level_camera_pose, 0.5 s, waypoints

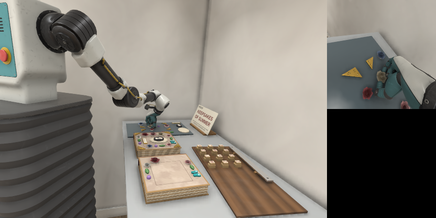R -67 394 1112, 0 100 0, -59 0 81, 18, tips 17 24 107, 17 68 108, 6 44 74, -10 40 66, -21 40 59. Base. Camera 398, 1 23 97, 100 -5 0
R483599528500600500441500581018t500500500i500500500m500500500r500500500l500500500 B500500500

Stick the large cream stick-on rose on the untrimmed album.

R483599528500600500441500581002t500506498i501493497m500500497r500500497l501500497
